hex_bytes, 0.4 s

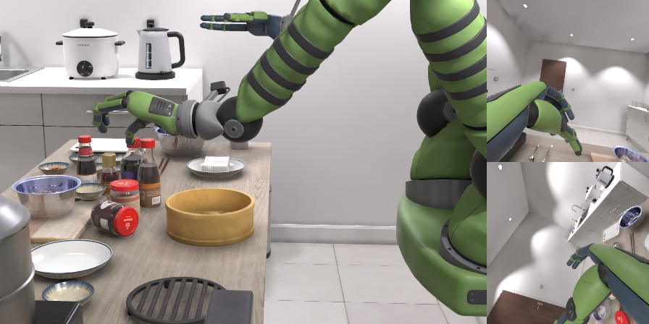R -59 97 1613, -92 -9 -38, -39 14 91, 118, tips 15 -28 141, 23 110 144, 6 110 144. L -228 274 1242, -64 51 57, 75 58 32, 41, tips 15 -8 146, 23 -64 144, 6 -64 144. Camera 561, 0 26 97, 100 0 0

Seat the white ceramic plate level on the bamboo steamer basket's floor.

80080080080080080000080080080080080080080080080066D979AA46495989C9C368007C28018007F87FD80C8017FD
